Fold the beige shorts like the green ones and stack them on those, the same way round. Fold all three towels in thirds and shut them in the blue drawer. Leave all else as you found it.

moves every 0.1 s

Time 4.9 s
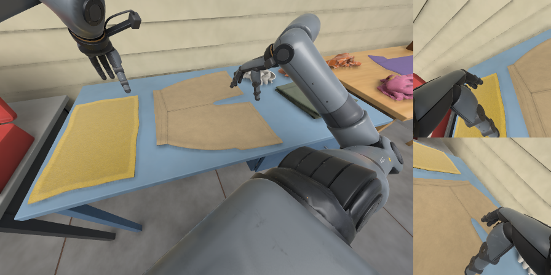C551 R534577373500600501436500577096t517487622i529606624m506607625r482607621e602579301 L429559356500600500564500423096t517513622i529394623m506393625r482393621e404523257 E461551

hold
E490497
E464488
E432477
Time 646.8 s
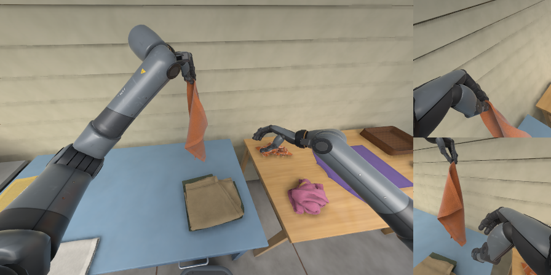C543 R553606356439579505474474593044t517517624i526577625m506577624r485577621e618593247 L482555394525591532480537409000t515464624i524450625m506450625r487452621e415577305 E500543

R499481499e500480500 L500481499e500481500
R499481499e500481500 L500482499e500481500
R500481500e499481500 L500481499e500480500
R500479500e500480501 L500478500e500478500
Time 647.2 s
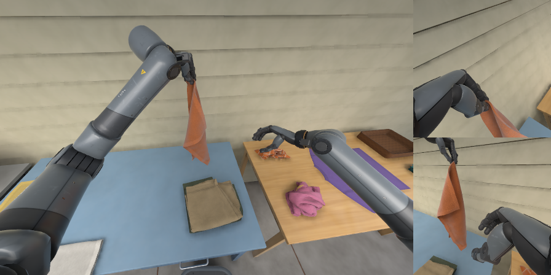C543 R553606356439579505474474593044t517517624i526577625m506577625r485577621e618593247 L482555394525591532480537409000t515464624i524450625m506450625r487452621e415577305 E500543

R500480500e500480500 L500479500e500479500
R500481500e500480500 L500481500e500481500
R500485499e499482500 L500485499e500484499
R500490499e499487499 L500490499e499488498
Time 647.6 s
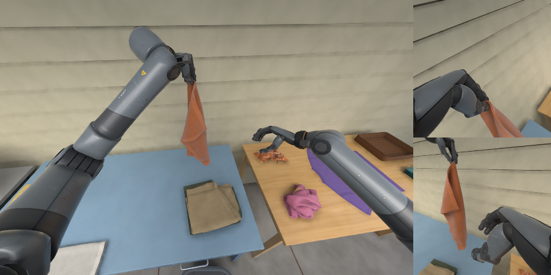C543 R553607356439579505474474593044t517517624i526577625m506577625r485577621e618593247 L482556394525591532480537409000t515464624i524450625m506450625r487452621e415577305 E500543

hold
hold
hold
hold
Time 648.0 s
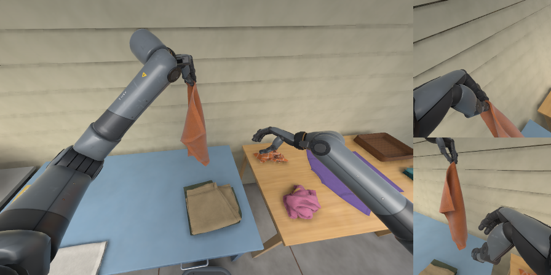C543 R553608356439579505474474593044t517517624i526577625m506577625r485577621e617592247 L482557394525591532480537409000t515464624i524450625m506450625r487452621e415577305 E500543

hold
hold
hold
hold
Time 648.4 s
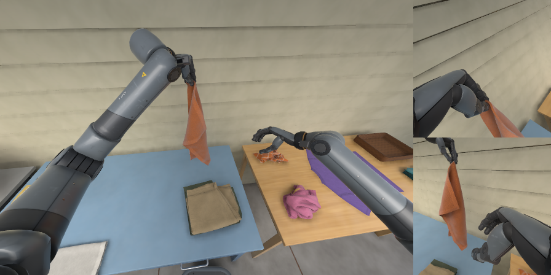C543 R553608356439579505474474593044t517517624i526577625m506577625r485577621e617592247 L482556394525591532480537409000t515464624i524450625m506450625r487452621e415577305 E500543

hold
hold
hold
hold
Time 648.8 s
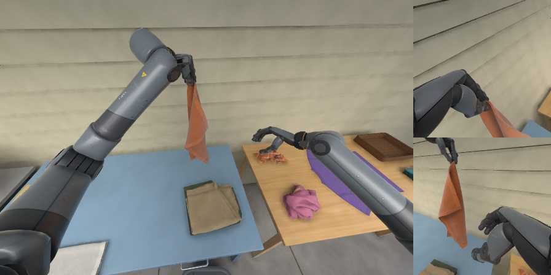C543 R553608356439579505474474593044t517517624i526577625m506577625r485577621e617592247 L482556394525591532480537409000t515464624i524450625m506450625r487452621e415577305 E500543

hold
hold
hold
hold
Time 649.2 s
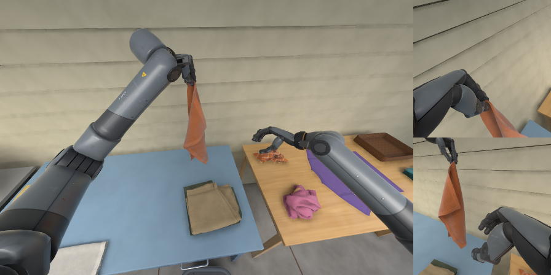C543 R553608356439579505474474593044t517517624i526577625m506577625r485577621e617592247 L482556394525591532480537409000t515464624i524450625m506450625r487452621e415577305 E500543

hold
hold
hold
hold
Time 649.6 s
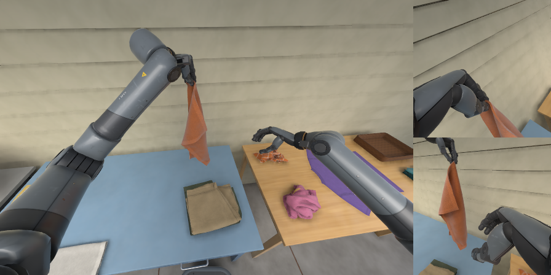C543 R553608356439579505474474593044t517517624i526577625m506577625r485577621e617592247 L482556394525591532480537409000t515464624i524450625m506450625r487452621e415577305 E500543

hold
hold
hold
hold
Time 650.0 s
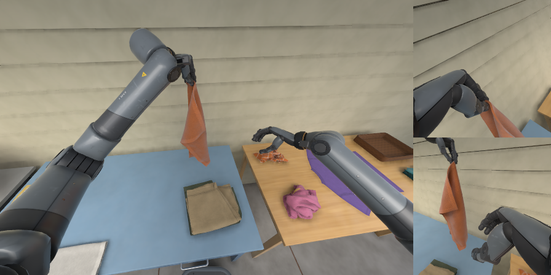C543 R553608356439579505474474593044t517517624i526577625m506577625r485577621e617592247 L482556394525591532480537409000t515464624i524450625m506450625r487452621e415577305 E500543

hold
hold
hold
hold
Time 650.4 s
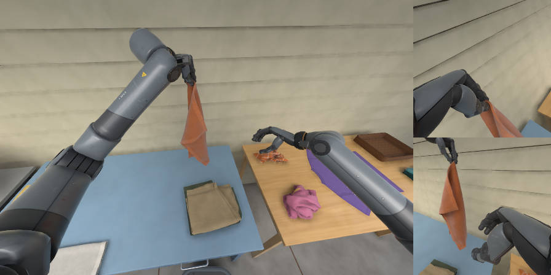C543 R553608356439579505474474593044t517517624i526577625m506577625r485577621e617592247 L482556394525591532480537409000t515464624i524450625m506450625r487452621e415577305 E500543

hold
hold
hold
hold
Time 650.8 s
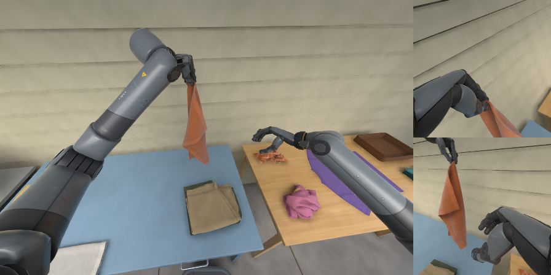C543 R553608356439579505474474593044t517517624i526577625m506577625r485577621e617592247 L482556394525591532480537409000t515464624i524450625m506450625r487452621e415577305 E500543

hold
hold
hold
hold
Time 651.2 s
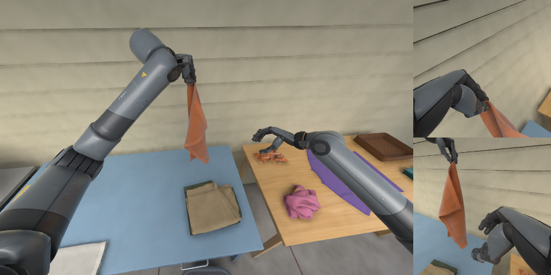C543 R553608356439579505474474593044t517517624i526577625m506577625r485577621e617592247 L482556394525591532480537409000t515464624i524450625m506450625r487452621e415577305 E500543

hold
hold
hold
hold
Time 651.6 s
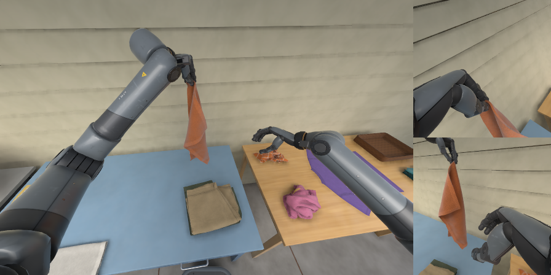C543 R553608356439579505474474593044t517517624i526577625m506577624r485577621e617592247 L482556394525591532480537409000t515464624i524450625m506450625r487452621e415577305 E500543

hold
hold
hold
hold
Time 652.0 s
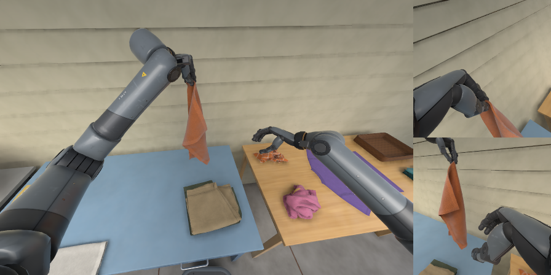C543 R553608356439579505474474593044t517517624i526577625m506577625r485577621e617592247 L482556394525591532480537409000t515464624i524450625m506450625r487452621e415577305 E500543

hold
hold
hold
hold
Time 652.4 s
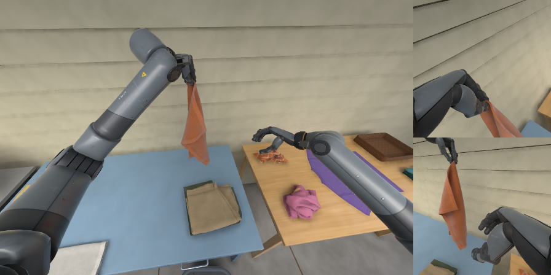C543 R553608356439579505474474593044t517517624i526577625m506577625r485577621e617592247 L482556394525591532480537409000t515464624i524450625m506450625r487452621e415577305 E500543

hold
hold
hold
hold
